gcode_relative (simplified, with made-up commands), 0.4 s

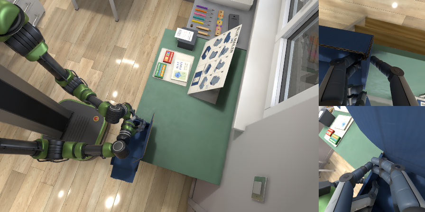R 605 117 850, 36 62 -70, 60 -73 -33, 0, tips 0 -5 145, 12 7 147, -12 5 146. L 548 127 792, 34 -9 -94, -8 99 -13, 6, tips 0 3 144, 12 -20 145, -12 -20 146. Base. Camera 738 -102 1995, -5 28 -96, 95 29 3

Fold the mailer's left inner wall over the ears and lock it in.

T1 G91 G1 X0.3 Y0.4 Z-14.3 A-0.2 B0.1 C0.0 S0.6
T1 M100 (thumb) 0.0 2.8 -2.0
T1 M100 (index) 0.0 0.4 -1.2
T1 M100 (middle) 0.0 1.3 -1.2
T2 G91 G1 X-0.1 Y-0.3 Z0.2 A0.0 B0.0 C0.0 S0.0
T2 M100 (index) 0.0 1.9 -1.1
